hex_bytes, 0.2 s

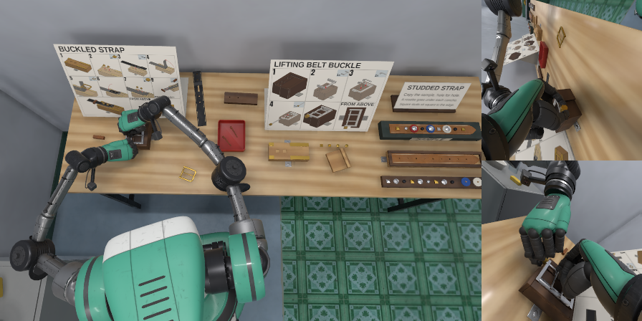R -412 1083 421, -26 97 -5, -95 -26 -19, 0, tips 21 44 81, 17 48 124, 6 43 74, -10 40 66, -22 38 60. L -416 1097 376, -4 79 61, -100 -5 1, 1, tips 16 -36 123, 18 -60 125, 7 -44 65, -9 -40 58, -21 -40 53. Base. Camera 1149, 1 96 28, 100 -1 0

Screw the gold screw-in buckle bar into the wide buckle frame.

800800800800800800FFF8008008008077D97F38008008008008008008008008008027EB81450E80DA49FFF7F682B81A7F87DA8148007F97F48008008007FE7F97F2800800800
